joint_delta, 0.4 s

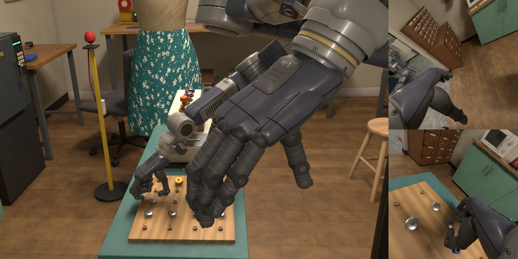R joints 46 51 -101 62 54 -27 18, 569 -179 26, -4 13 -99, 97 26 0, 24, tips 17 20 106, 17 74 108, 6 43 75, -10 40 66, -21 39 59. L joints -3 106 73 106 -72 -99 -83, 379 470 451, 0 0 -100, -96 -29 0, 96, tips 15 12 123, 21 -106 124, 4 -106 125, -13 -107 122, -28 -104 102. Torso joints 672. Base. Camera 437 805 661, 0 -92 -39, -100 2 -4

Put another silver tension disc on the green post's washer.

R494491500483504512491492t500505500i500493500m500500500l500500500
